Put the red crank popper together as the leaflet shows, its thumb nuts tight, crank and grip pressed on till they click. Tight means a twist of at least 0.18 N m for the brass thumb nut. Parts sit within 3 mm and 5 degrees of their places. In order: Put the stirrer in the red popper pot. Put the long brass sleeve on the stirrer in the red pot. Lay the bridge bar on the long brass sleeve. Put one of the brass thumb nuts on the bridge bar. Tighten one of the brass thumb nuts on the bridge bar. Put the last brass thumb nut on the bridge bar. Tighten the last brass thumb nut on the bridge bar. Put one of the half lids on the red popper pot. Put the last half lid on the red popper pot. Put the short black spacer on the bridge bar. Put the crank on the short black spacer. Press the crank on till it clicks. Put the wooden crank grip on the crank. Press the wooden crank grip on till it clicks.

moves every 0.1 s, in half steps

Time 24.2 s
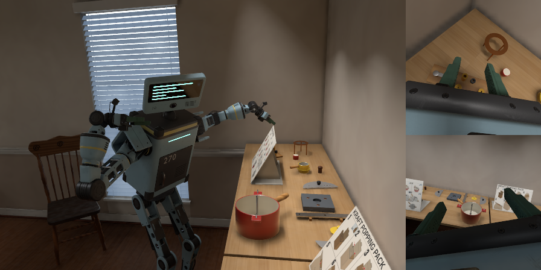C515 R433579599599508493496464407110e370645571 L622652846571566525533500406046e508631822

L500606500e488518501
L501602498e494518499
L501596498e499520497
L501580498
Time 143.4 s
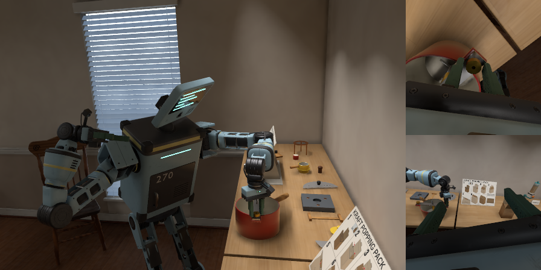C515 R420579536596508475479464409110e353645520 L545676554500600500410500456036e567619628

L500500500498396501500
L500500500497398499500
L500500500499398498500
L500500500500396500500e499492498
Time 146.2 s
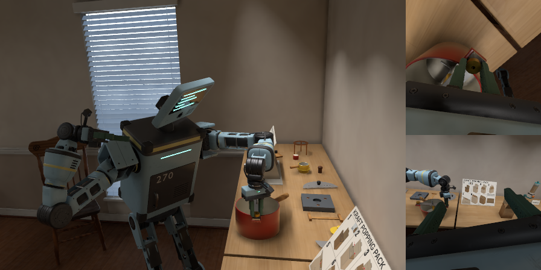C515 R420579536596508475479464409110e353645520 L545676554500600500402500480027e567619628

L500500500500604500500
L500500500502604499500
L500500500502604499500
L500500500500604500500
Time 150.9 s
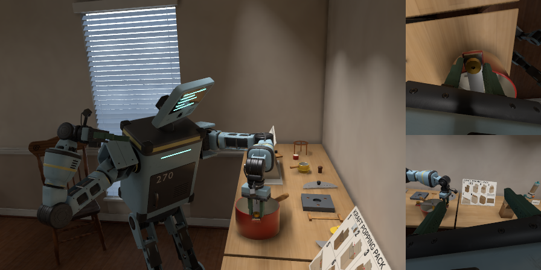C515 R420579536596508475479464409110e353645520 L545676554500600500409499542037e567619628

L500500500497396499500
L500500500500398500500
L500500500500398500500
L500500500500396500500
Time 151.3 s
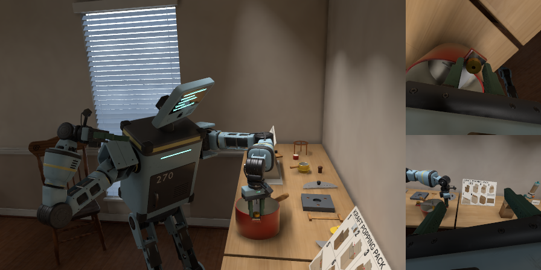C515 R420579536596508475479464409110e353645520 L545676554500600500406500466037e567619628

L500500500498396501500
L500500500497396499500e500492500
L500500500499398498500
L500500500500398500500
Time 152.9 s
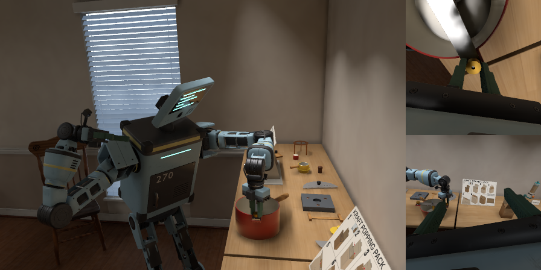C515 R420579536596508475479464409110e353645520 L545676554500600500566500425027e567617628

L500500500500524500500
L500500500500566500500
L500500500500594500500
L500500500502602499500
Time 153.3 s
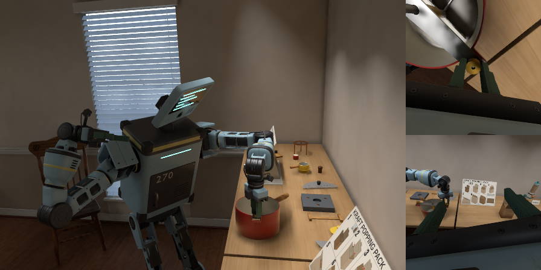C515 R420579536596508475479464409110e353645520 L546676554500600499529499404027e567618629

L500500500502602499500
L500500500503604501500
L500500500503604501500
L500500500502604499500
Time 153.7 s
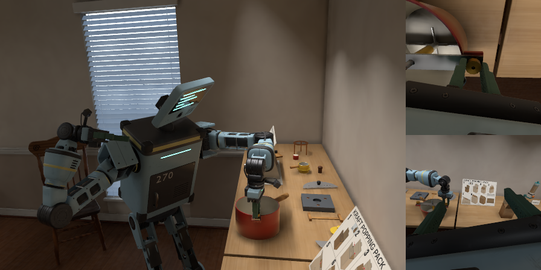C515 R420579536596508475479464409110e353645520 L546676554500600500453500412027e567619628

L500500500502604499500e500496500
L500500500502602499500
L500500500502602499500
L501500502502604499500
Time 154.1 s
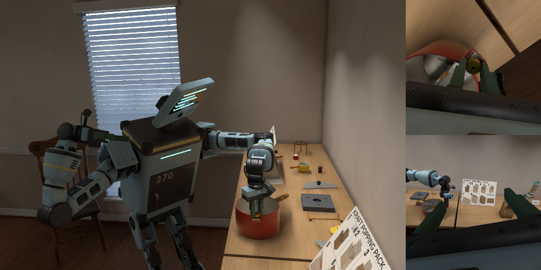C515 R420579536596508475479464409110e353645520 L545676554499600500404500470027e567619628

L501500502500604500500
L501500502500604500500
L501500502502604499500
L501500502502604499500e500494500
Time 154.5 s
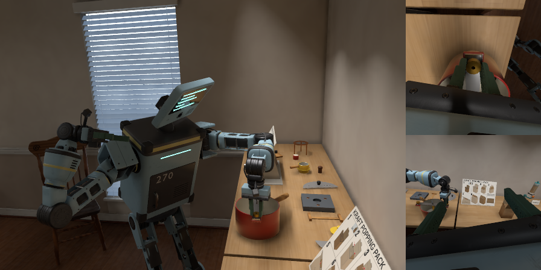C515 R420579536596508475479464409110e353645520 L545676554500600500412500547027e567620628

L501500502500602500500
L501500502500602500500
L501500502502602499500
L501500502502604499500
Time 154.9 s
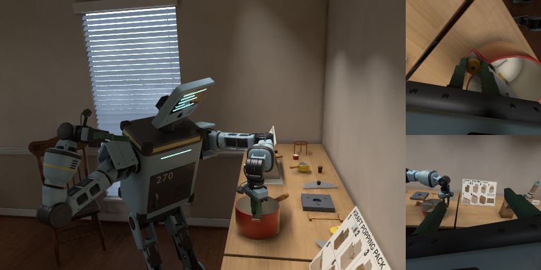C515 R420579536596508475479464409110e353645520 L545676554500600500471500596027e567620628

L501500502502604499500
L501498502502604499500
L502498499502604499500
L502498499502602499500e497494495
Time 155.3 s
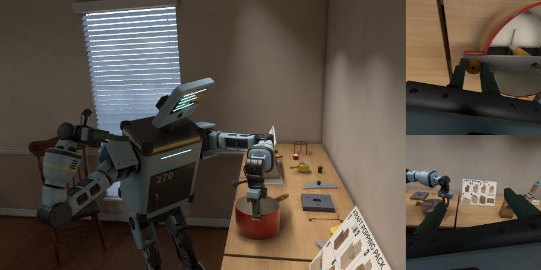C515 R420579536596508475479464409110e353645520 L545676554500600500547501588027e567621629

L502498499502602499500
L502498499502604499500
L502498499502604499500
L500498500501604497500
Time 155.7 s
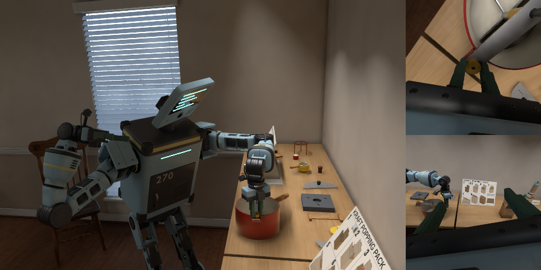C515 R420579536596508475479464409110e353645520 L545676554499600500596501529027e567621628

L500498500499580498500
L500498500500538500500
hold
hold
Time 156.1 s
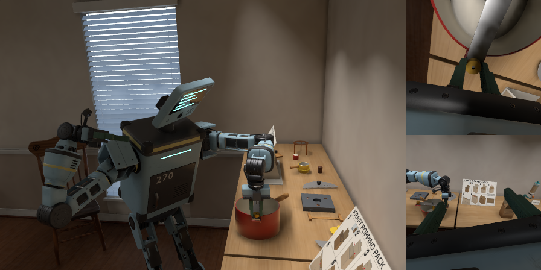C515 R420579536596508475479464409110e353645520 L545676554500600500600500493027e567621628

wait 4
L500496500
hold
hold
L500496500500500500510
hold
hold
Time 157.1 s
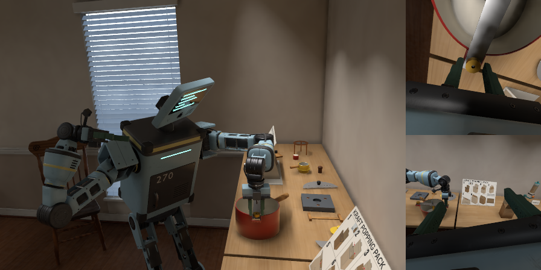C515 R420579536596508475479464409110e353645520 L545676554500600500600500493037e567621628

hold
L500502500500476500500
L500502500500436500500e499494498
L500500500500408500500
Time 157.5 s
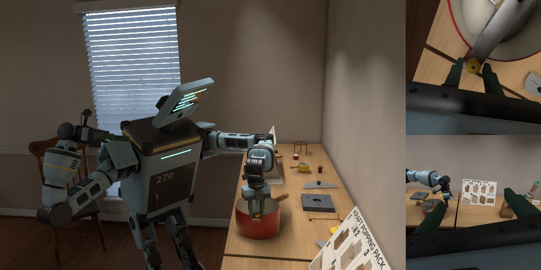C515 R420579536596508475479464409110e353645520 L546676554500600500597500525037e567621628

L500500500500398500500
L500500500500396500500
L500500500497396499500
L500500500497396499500
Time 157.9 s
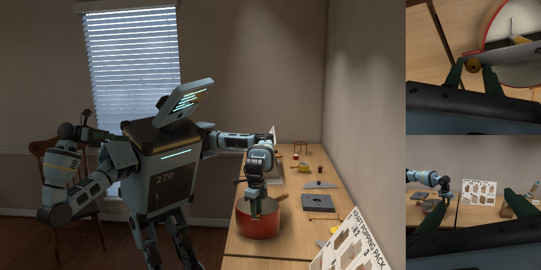C515 R420579536596508475479464409110e353645520 L546676554500600500551500586037e567620628

L500500500500398500500
L500500500500398500500e498492501
L500500500498396501500
L500498500498396501500
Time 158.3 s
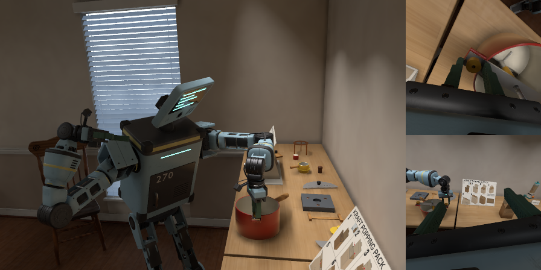C515 R420579536596508475479464409110e353645520 L545676554500600500475500597037e567619628

L500502500500398500500
L500500500500398500500
L500500500500396500500
L500500500499396498500
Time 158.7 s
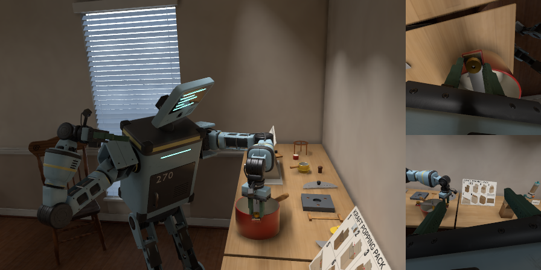C515 R420579536596508475479464409110e353645520 L545676554500600501414499551037e567620628

L500500500497398499500e501492502
L500500500498396501500
L500500500500396500500
L500500500500398500500
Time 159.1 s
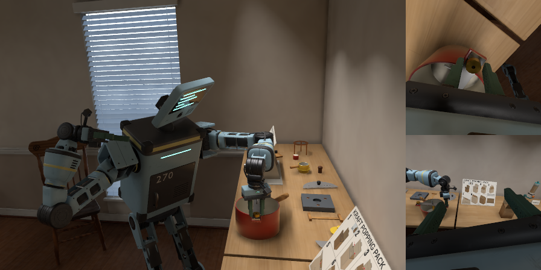C515 R420579536596508475479464409110e353645520 L545676554500600500403500475037e567619628

L500500500499398498500
L500500500497396499500
L500498500498396501500
L500498500500396500500e500492500
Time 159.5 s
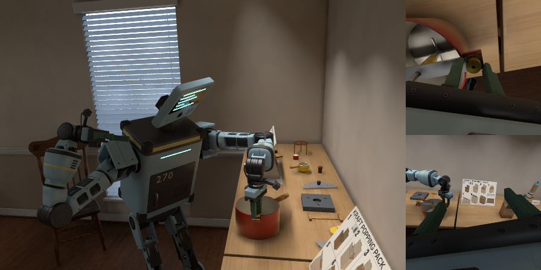C515 R420579536596508475479464409110e353645520 L546676554500600500449500414037e567619629

L500500500500398500500
L500500500500398500500
L500500500500396500500
L500500500500396500500
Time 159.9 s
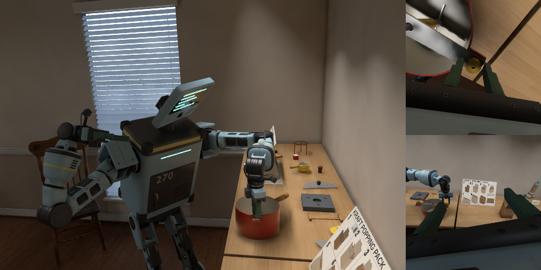C515 R420579536596508475479464409110e353645520 L545676554500600500525500403037e567618628

L500500500498396501500
L500500500497420499500
L500500500500462500500
hold
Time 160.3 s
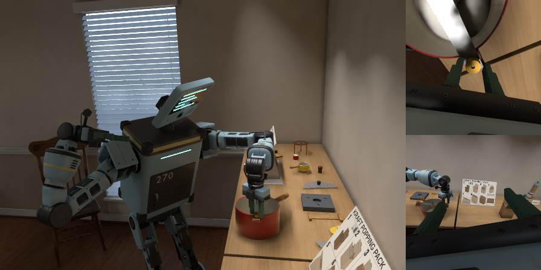C515 R420579536596508475479464409110e353645520 L546676554500600500566500425037e567618628

hold
L500500500500502500481
hold
hold
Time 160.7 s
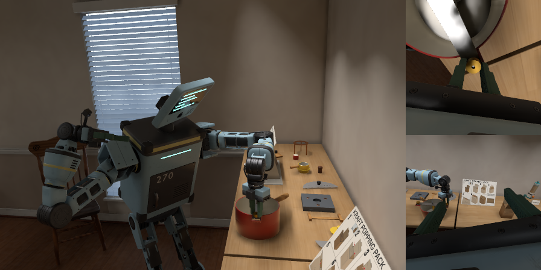C515 R420579536596508475479464409110e353645520 L545676554500600500565500424027e567618628

hold
L500500500500524500500e499494498
L500500500500566500500
L500500500500596500500
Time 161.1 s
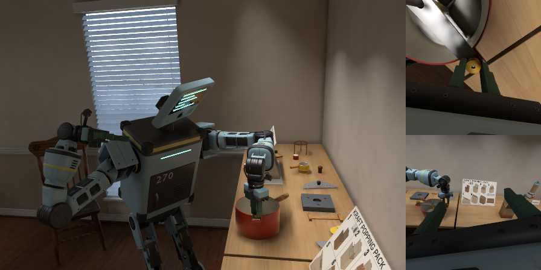C515 R420579536596508475479464409110e353645520 L545676554500600500537500407027e567617628

L500500500502604499500
L500500500502604499500
L500500500502604499500
L500500500502606499500e499498498
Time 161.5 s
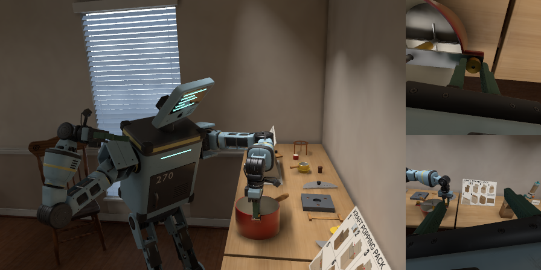C515 R420579536596508475479464409110e353645520 L545676554500600500460500408027e567619628

L500500500502606499500
L500500500502606499500
L500500500502606499500
L500500500502606499500
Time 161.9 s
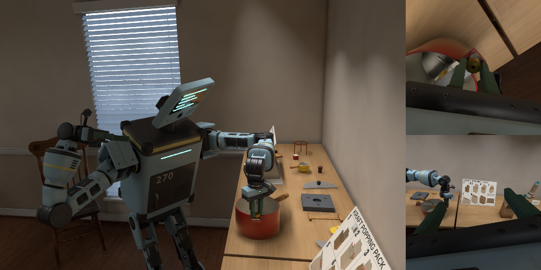C515 R420579536596508475479464409110e353645520 L545676554500600500406500465027e567619628

L500500500500604500500
L500500500500606500500e500496500
L500500500502606499500
L500500500502606499500
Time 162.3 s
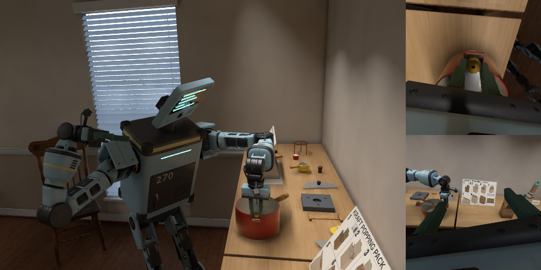C515 R420579536596508475479464409110e353645520 L545676554500600500410500543027e567619628

L500500500500604500500
L500500500500604500500
L500500500502606499500
L500500500502606499500
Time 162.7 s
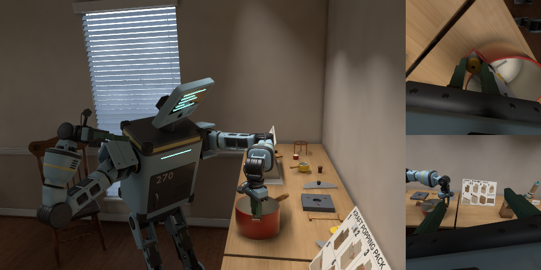C515 R420579536596508475479464409110e353645520 L545676554500600500468501595027e567620628

L500500500503606501500
L500500500503606501500e498496501
L500500500502606499500
L500500500502582499500
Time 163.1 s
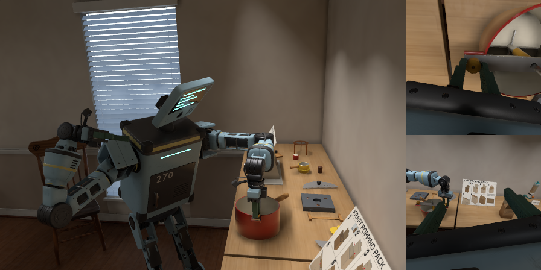C515 R420579536596508475479464409110e353645520 L545676554500600499544501590026e567620629

L500500500502540499500
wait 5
L500502500
hold
hold
L500502500500534500500
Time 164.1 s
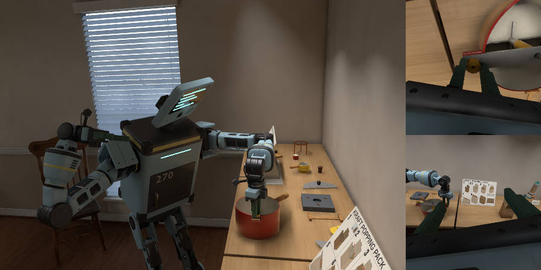C515 R420579536596508475479464409110e353645520 L545676554500600500552500585026e567620628

L500502500502564499500
L500502500502548499500
hold
L500502500500504500500
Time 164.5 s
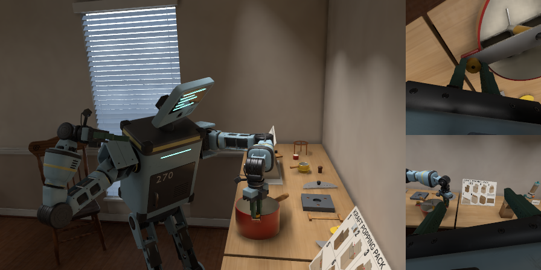C515 R420579536596508475479464409110e353645520 L545676554500600500575500566026e567621628

hold
L500502500500502500512
hold
hold
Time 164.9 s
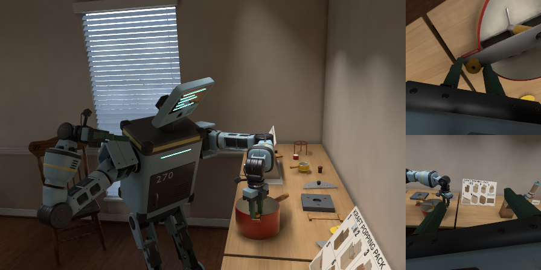C515 R420579536596508475479464409110e353645520 L545676554500600500576500565038e567621628

hold
L500498500500494500500
L502498499500460500500
L502500499500422500500
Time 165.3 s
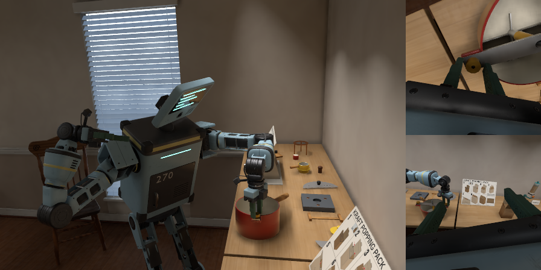C515 R420579536596508475479464409110e353645520 L546676554500600500560500580038e567621628

L500500500500406500500
L500500500500404500500e500492500
L500500500497404499500
L500500500497402499500
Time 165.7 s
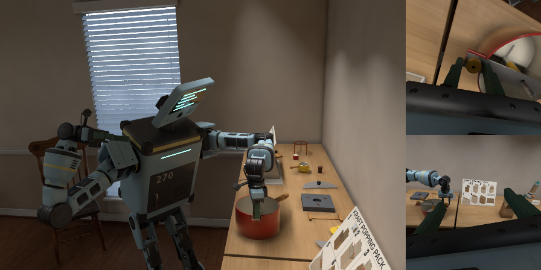C515 R420579536596508475479464409110e353645520 L546676554500600500491500600038e567620628

L500500500500402500500
L500500500500404500500
L500500500498404501500
L500500500498402501500
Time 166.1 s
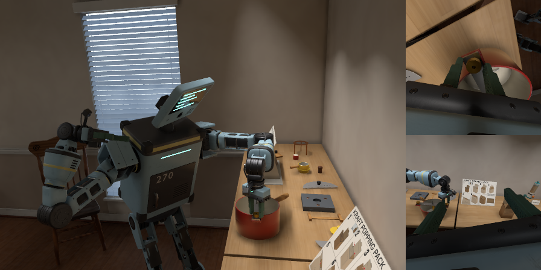C515 R420579536596508475479464409110e353645520 L546676554500600500427500568038e567620628

L500500500500402500500
L498500501500410500500e500492500
L500500500500444500500
hold
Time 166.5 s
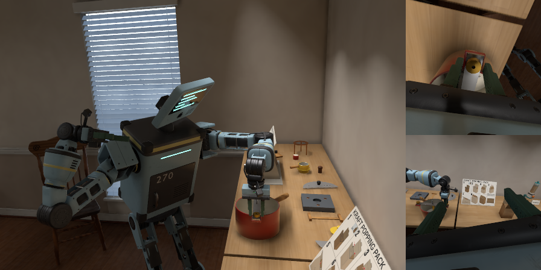C515 R420579536596508475479464409110e353645520 L546676554500600500402500521038e567619628

L500500500
hold
L500494500
L501466502
L505440506499496498500
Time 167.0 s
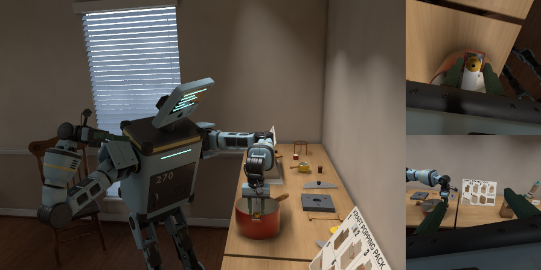C515 R420579536596508475479464409110e353645520 L546673554500600500402500522038e567618628

L520444524497484495500
L539466543497474488500
L549486554496468487500
L549500556496466487500
